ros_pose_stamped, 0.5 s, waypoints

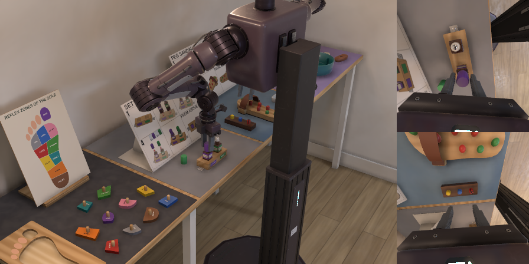R 284 -236 152, -3 26 -97, -99 -10 0, 46. L 193 138 90, 0 0 -100, -98 19 0, 35. Base. Camera -953 1505 1196, 57 -65 -50, -75 -66 0
right_pose: {position: {x: 0.2841, y: -0.2356, z: 0.1520}, orientation: {x: -0.737, y: 0.664, z: 0.097, w: 0.086}}
right_gripper: {position: 0.0463}
left_pose: {position: {x: 0.1931, y: 0.1378, z: 0.0897}, orientation: {x: 0.635, y: -0.772, z: 0.000, w: 0.002}}
left_gripper: {position: 0.0352}
base: {forward: 0.0000, left: 0.0000, turn_left: 0.000}

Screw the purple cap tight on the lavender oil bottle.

right_pose: {position: {x: 0.2839, y: -0.2354, z: 0.1522}, orientation: {x: -0.737, y: 0.664, z: 0.096, w: 0.086}}
left_pose: {position: {x: 0.1934, y: 0.1379, z: 0.0894}, orientation: {x: 0.635, y: -0.773, z: 0.001, w: 0.002}}
left_gripper: {position: 0.0216}
